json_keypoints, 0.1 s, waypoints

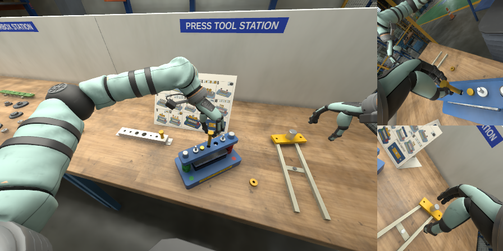R 523 -301 220, 0 1 -100, 97 26 0, 61, tips 12 3 104, 20 76 106, 5 76 106. L 458 34 198, -2 -3 -100, 22 97 -4, 13, tips 13 -27 104, 21 -53 105, 5 -52 105. Base. Camera 143 20 517, 70 20 -68, 24 -97 -3
{"right": {"points": [523.1, -301.7, 340.5, 484.3, -311.7, 220.4, 562.1, -290.6, 220.6], "thumb": [12.4, 2.9, 104.5], "index": [20.1, 76.0, 105.7], "middle": [4.9, 76.2, 105.7]}, "left": {"points": [459.8, 37.7, 317.5, 461.4, 49.6, 197.0, 454.1, 17.8, 198.1], "thumb": [12.9, -27.3, 104.5], "index": [20.7, -53.1, 105.4], "middle": [5.1, -51.9, 105.4]}, "base": [0.0, 0.0, 0.000]}

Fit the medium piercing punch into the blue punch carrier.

{"right": {"points": [523.3, -301.6, 340.6, 484.4, -311.7, 220.5, 562.6, -290.4, 220.7], "thumb": [12.3, 2.4, 104.5], "index": [20.2, 76.3, 105.8], "middle": [4.9, 75.9, 105.7]}, "left": {"points": [458.7, 42.4, 307.4, 459.6, 45.3, 187.0, 455.1, 25.7, 188.2], "thumb": [13.8, -39.3, 100.6], "index": [19.4, -46.8, 103.4], "middle": [5.0, -46.1, 103.2]}, "base": [0.2, 0.4, 0.000]}
